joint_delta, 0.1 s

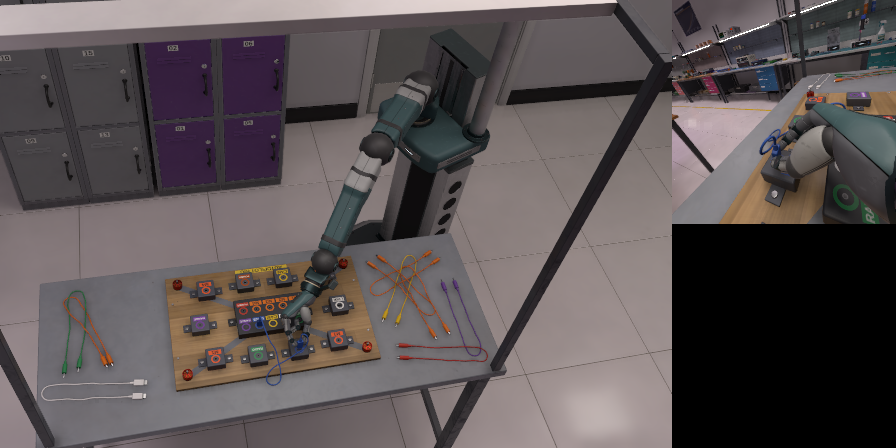R joints -29 81 50 -13 64, 772 444 64, 24 76 -60, 96 -29 3, 3, tips 12 34 124, 16 60 125, 6 45 63. Torso joints 744. Base. Camera 1408 1263 1846, -42 -48 -77, -83 55 10

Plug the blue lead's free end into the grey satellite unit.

R502511479512499497t505524490i504477490m500500500 B500500500
